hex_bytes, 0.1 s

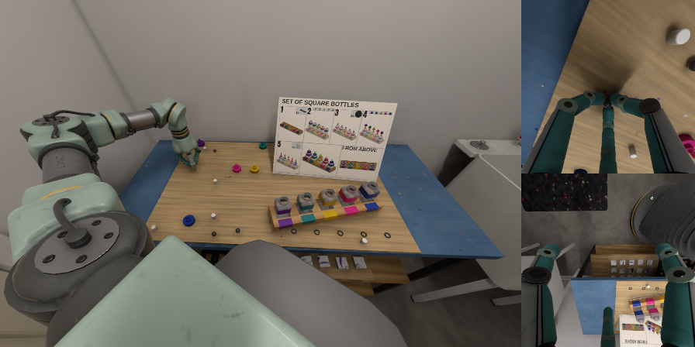R 521 278 -42, 0 100 0, -84 0 54, 142, tips 0 -82 147, 71 41 147, -71 41 147. L -297 527 548, 0 100 0, 52 0 85, 10, tips 0 12 146, 12 -7 145, -12 -7 146. Base. Head 32 47. Camera 557, 0 73 68, 100 0 0

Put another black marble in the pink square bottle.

80080080080080080000080080080080080080080080080079D817753800800800FFF800800800800800800800800800800800800800800
